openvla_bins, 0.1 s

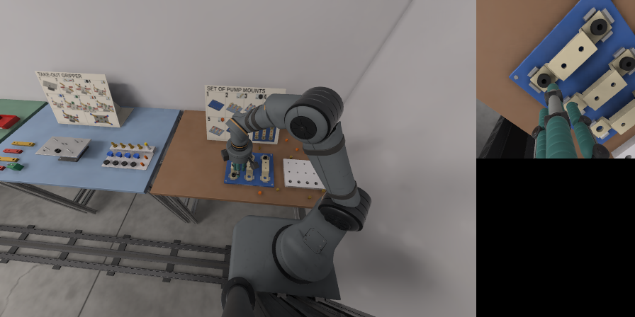R 4 58 756, -1 55 83, 13 -83 55, 31. Base. Head 5 56. Camera 1586, 0 -56 -83

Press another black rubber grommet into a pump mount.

146 131 127 128 131 134 67 128 128 128 128 128
